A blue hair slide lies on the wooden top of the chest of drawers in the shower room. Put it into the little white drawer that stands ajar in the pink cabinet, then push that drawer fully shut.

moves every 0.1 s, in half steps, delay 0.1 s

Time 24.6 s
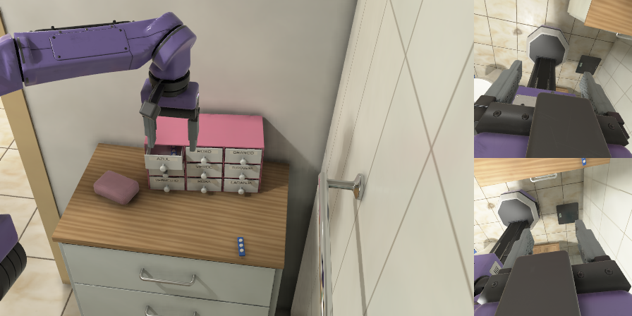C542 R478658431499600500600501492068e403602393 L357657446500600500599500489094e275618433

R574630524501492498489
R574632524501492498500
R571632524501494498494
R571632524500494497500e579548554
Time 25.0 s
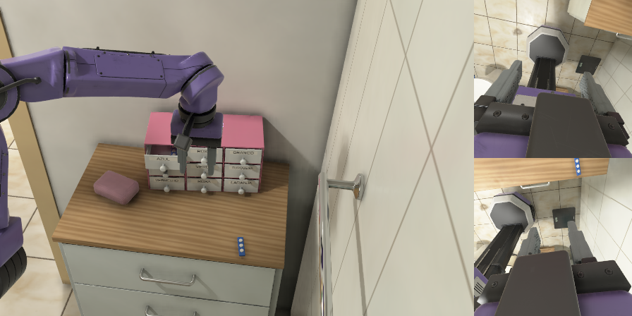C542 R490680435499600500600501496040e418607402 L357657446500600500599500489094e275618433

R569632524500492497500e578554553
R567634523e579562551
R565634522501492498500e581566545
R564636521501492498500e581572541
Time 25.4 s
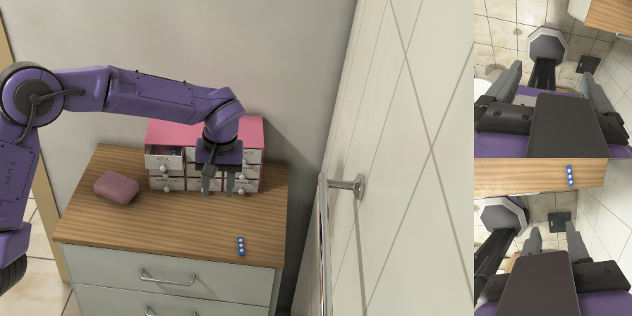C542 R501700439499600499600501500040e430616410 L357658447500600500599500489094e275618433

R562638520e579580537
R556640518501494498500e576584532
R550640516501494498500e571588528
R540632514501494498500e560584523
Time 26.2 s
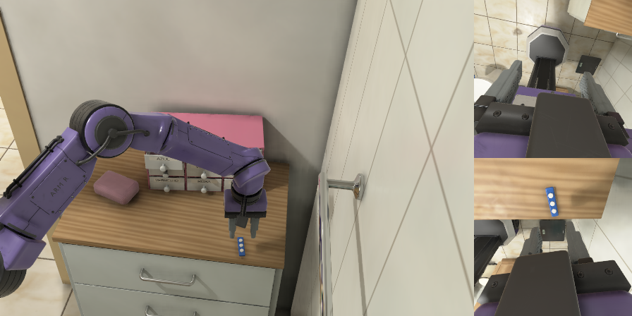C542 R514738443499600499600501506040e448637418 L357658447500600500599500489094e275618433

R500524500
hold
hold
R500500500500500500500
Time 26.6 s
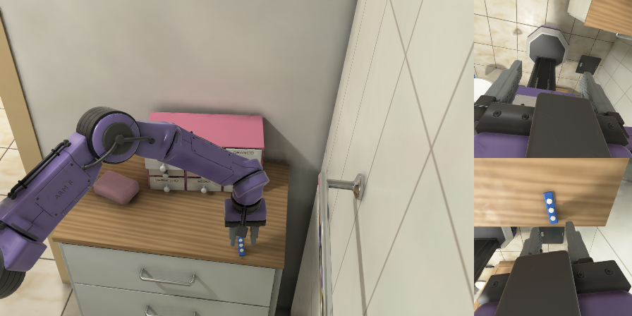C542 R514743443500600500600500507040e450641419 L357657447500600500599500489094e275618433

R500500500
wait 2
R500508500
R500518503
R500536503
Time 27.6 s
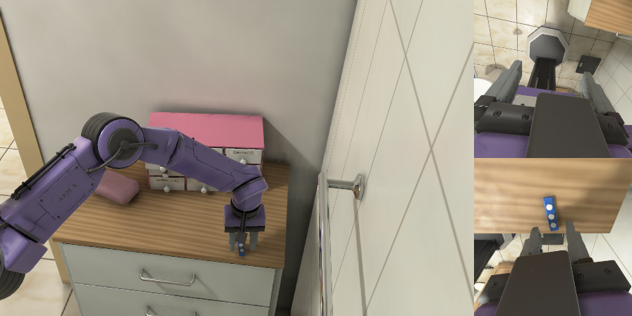C542 R514750444500600500600500507040e451645420 L357657447500600500599500489094e275618433

hold
R500510500
R500504500500500500460
hold
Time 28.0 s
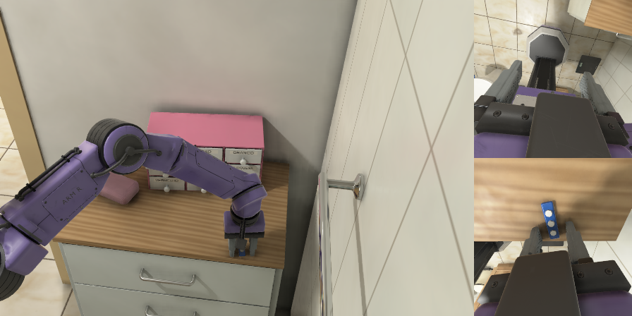C542 R515755444500600500600500507040e453648420 L357657447500600500599500489094e275618433

hold
hold
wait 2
R500486500
R500472500
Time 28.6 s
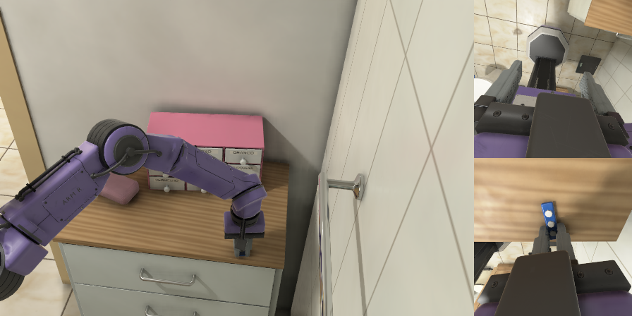C542 R515755444500600500600500507015e453648420 L357657446500600500599500489094e275618433

R500444500503500500500
R497420500504502501500e482446487
R491394506510502500500e474426481
R482378514513502502500e465416477
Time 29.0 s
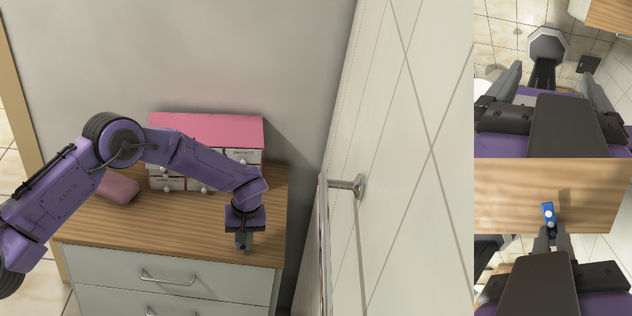C542 R515747444500600502600500507015e452644419 L357658447500600500599500489094e275618433

R467370528516502502500
R451370541518502503500
R435376557519504501500
R422386567520504502500
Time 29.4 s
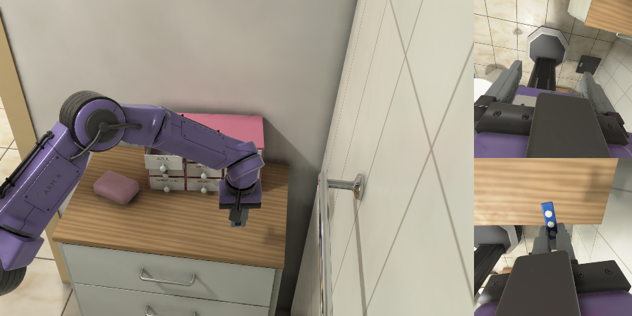C542 R510728448500599510600500506015e445630415 L357657446500600500599500489094e275618433

R413400578522504501500
R402414585523502502500e427444482
R394436594523502502500
R389456597525502503500
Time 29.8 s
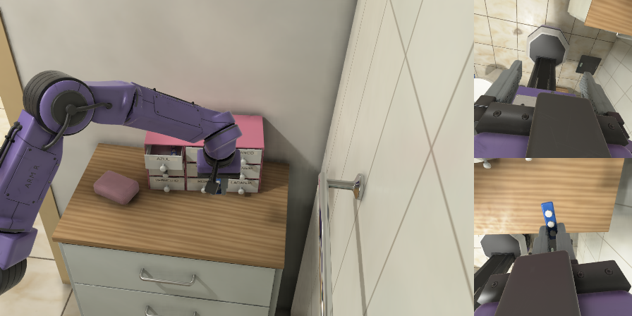C542 R497712460500598521600499504015e435619412 L357658446500600500599500489094e275618433

R385474602525504503500
R384488604525504503500
R385494602524504500500e443488508
R387498599523502502500e446494510
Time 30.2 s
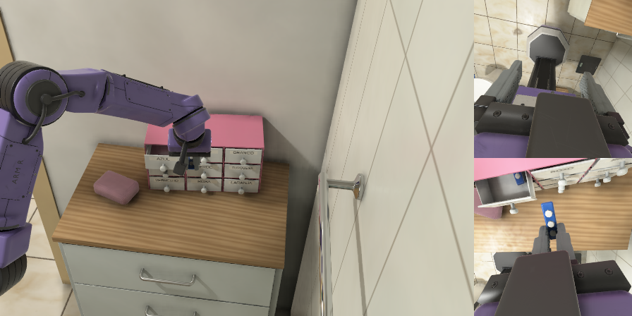C542 R479708476500594534600500502015e425614411 L357657446500600500599500489094e275618432

R396498590522502501500
R409500580519502501500
R429500562514502500500
R449500544
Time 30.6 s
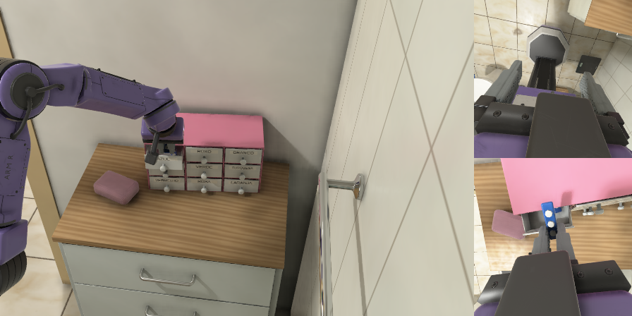C542 R464708489500590544600500500015e417614413 L356658447500600500599500489094e275618432

R470500525
R485500514504500501500
hold
hold
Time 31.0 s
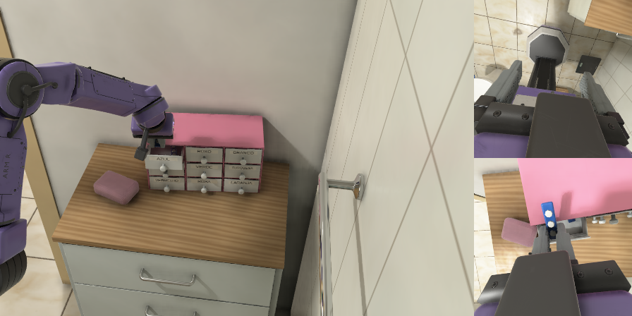C542 R459708494500588547600500500015e414614413 L357658447500600500599500489094e275618432

hold
hold
R500506497
R499516494
R499526494
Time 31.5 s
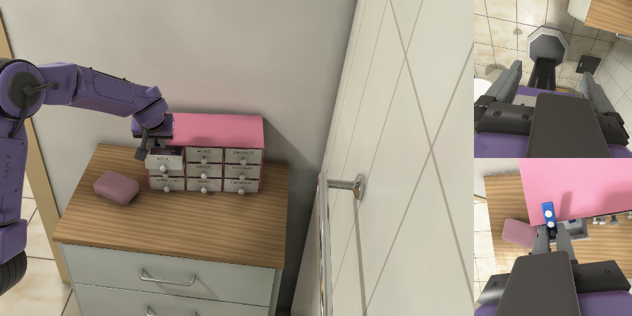C542 R459708494500588547600500500015e415614413 L357657447500600500599500489094e275618432

R500532493
R500528490
R500520483
R499512474
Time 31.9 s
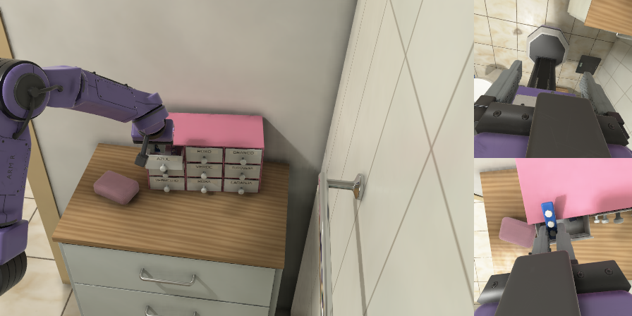C542 R459712493500588547600500500015e417614414 L357658447500600500599500489094e275618433

R500506466498500499500
R500504458
R500502456493500500500e488488486
R499504457483500500500e470496503
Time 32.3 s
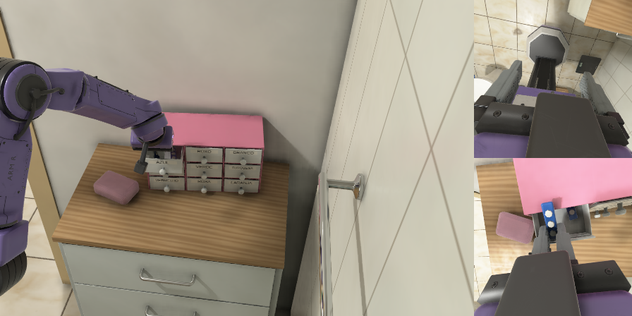C542 R459714488500588547600500500015e418613411 L357657447500600500599500489094e275618433

R500506463473500500500e454510523
R499510474461500499500
R499516487453500501500
R499524502448500500500
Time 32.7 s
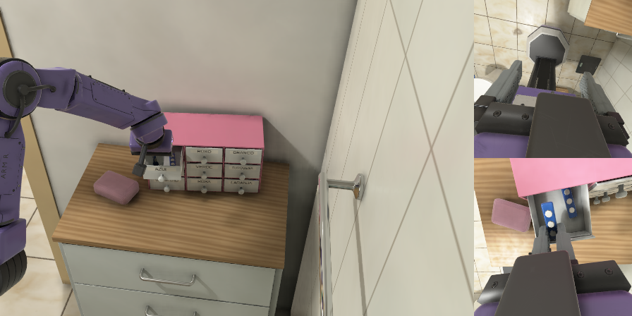C542 R459715482500593537600500500015e413613413 L357657446500600500599500489094e275618433

R500534510447500499500
R502540511452500498500
R501542508461500499500
R500536503476500500500
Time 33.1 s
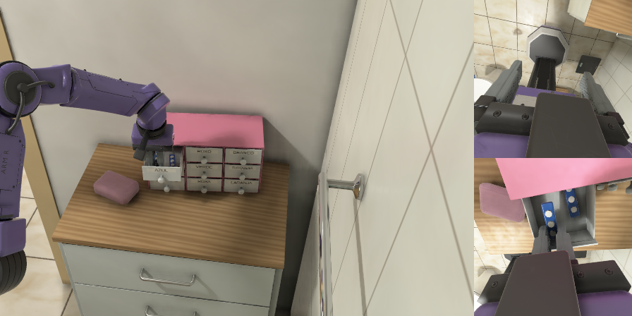C542 R459719483500599511600500500015e409623424 L357658447500600500599500489094e275618433

R500528500487500501514
R500518500496500499507
R500508500
hold
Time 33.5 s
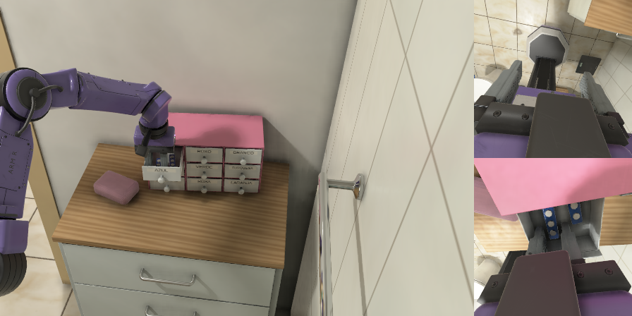C542 R459724483500600500600500500022e410629428 L357658447500600500599500489094e275618433

hold
hold
R500484500
R500466500
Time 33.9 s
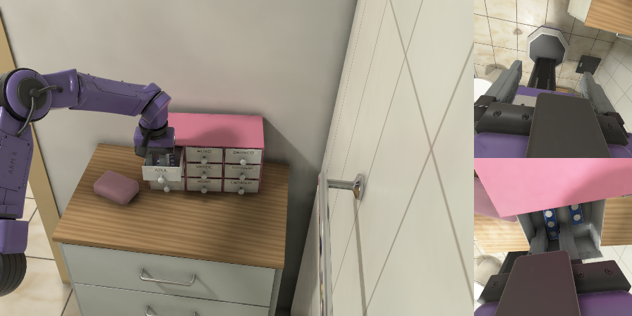C542 R459724484500600500600500500022e410629428 L357658447500600500599500489094e275618433

R500442500e490480486
R500428497
R499430484
R499446467
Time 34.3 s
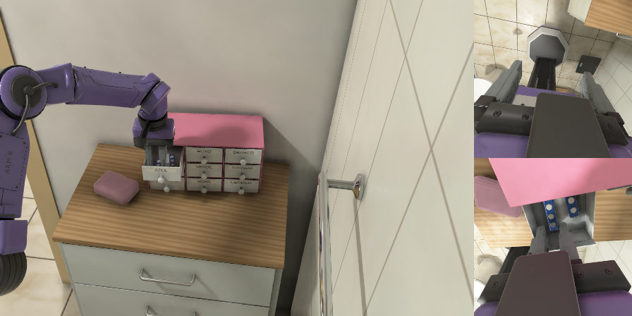C542 R459716483500600500600500500022e409626426 L357658447500600500599500489094e275618433

R498466447
R501484434
R500506438
R501522451
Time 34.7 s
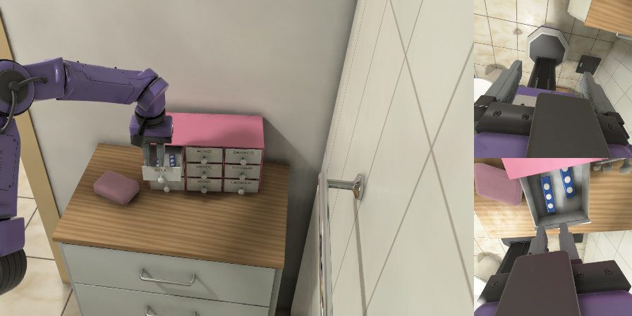C542 R459711475500600500600500500022e406619420 L357657446500600500599500489094e275618433

R500536476
R500538500e501516516
R500530527e506528526
R500518552
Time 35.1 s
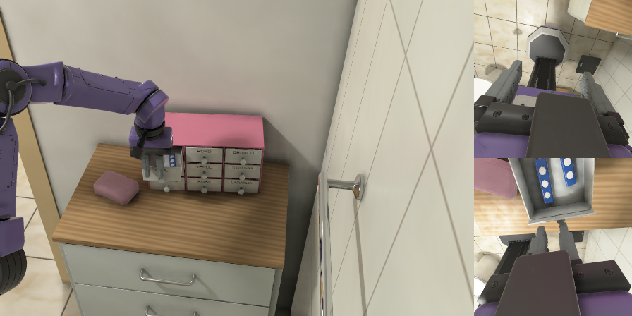C542 R459716472500600500600500500022e406619420 L357657446500600500599500489094e275618433

R500508572
R499502583
R499500583
R500500576
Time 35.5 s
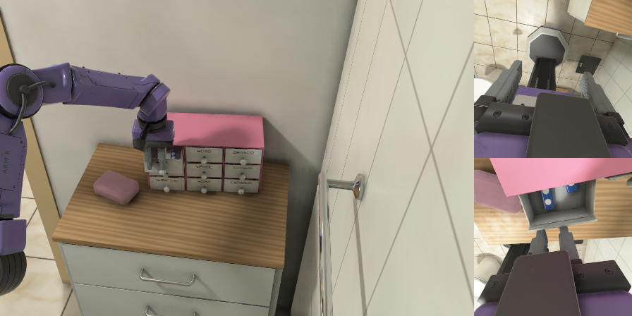C542 R459717483500600500600500500022e408625425 L357657446500600500599500489094e275618433

R499500556
R500500537
R499500522
hold
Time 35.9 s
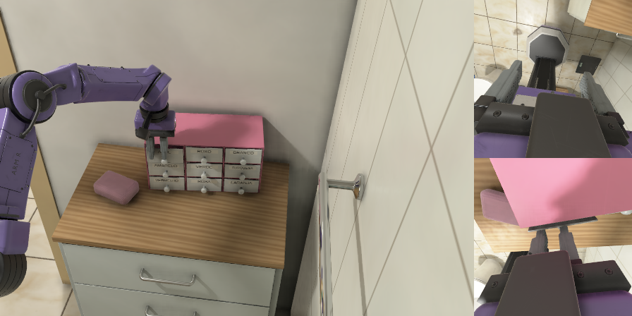C542 R459717491500600500600500500022e412630429 L357658447500600500599500489094e275618433

R500500507
hold
R499500504
R499500504
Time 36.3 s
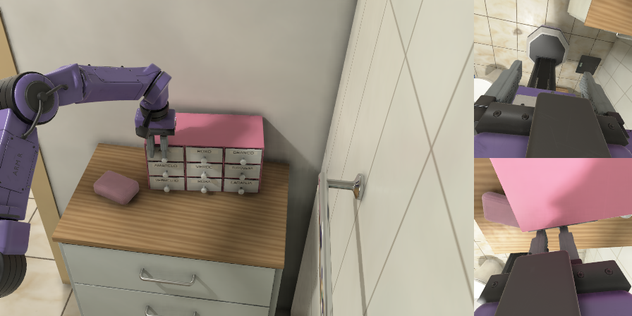C542 R459717492500600500600500500022e412631429 L357657447500600500599500489094e275618433

hold
hold
hold
R499490487
R501480471500500500515
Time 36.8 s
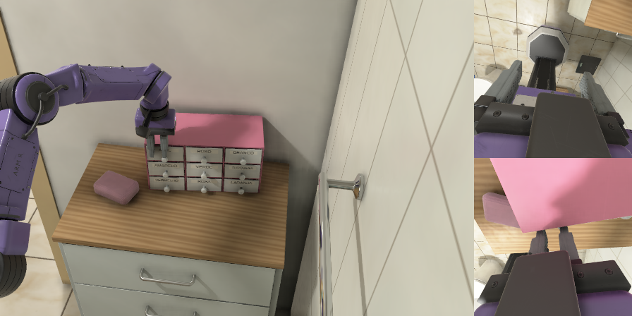C542 R459717493500600500600500500022e412632430 L357657446500600500599500489094e275618433

R501458444e473452469
R500436421500500500528
R499418406
R498410403499500502529
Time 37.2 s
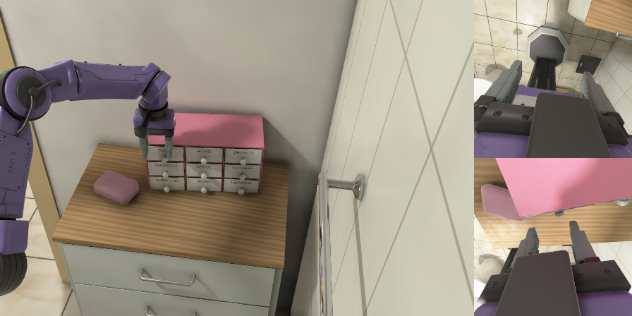C542 R459713487500600500600500500065e410626426 L357658447500600500599500489094e275618433

R497420414
R500436431
R500460456
hold
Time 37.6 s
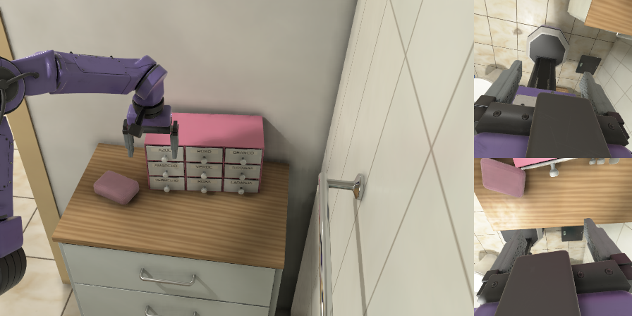C542 R458700473500600501600500500094e405615416 L356657446500600500599500489094e275618433

hold
hold
hold
hold
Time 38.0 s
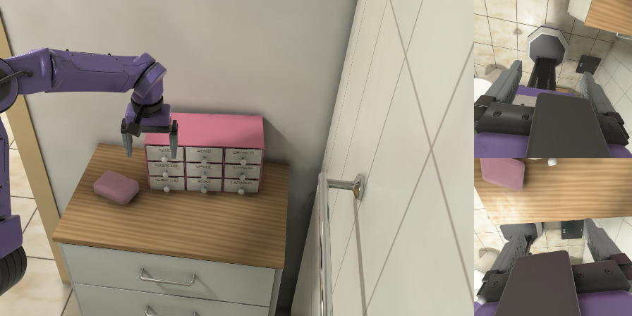C542 R458698470500600500600500500094e404613414 L357658447500600500599500489094e275618433

hold
hold
hold
hold
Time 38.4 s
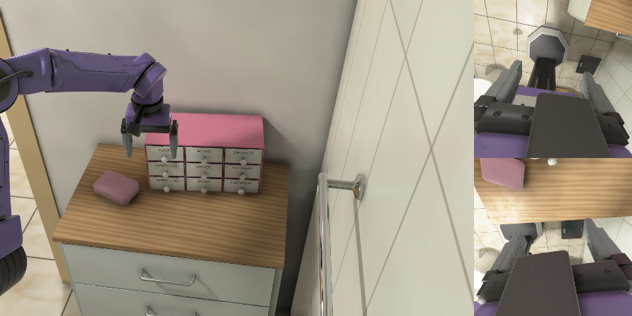C542 R459697470500600500600500500094e404614414 L357657446500600500599500489094e275618433

hold
hold
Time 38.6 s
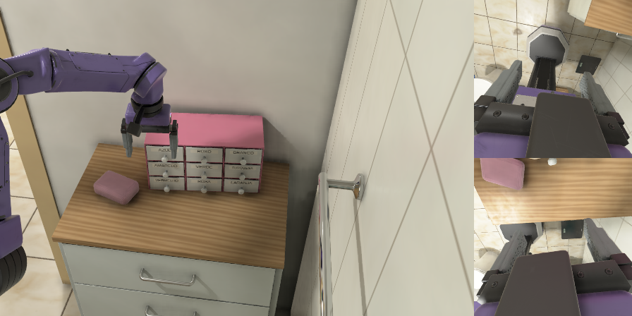C542 R459698470500600500600500500094e404614414 L357658447500600500599500489094e275618433

hold
R500498500
done
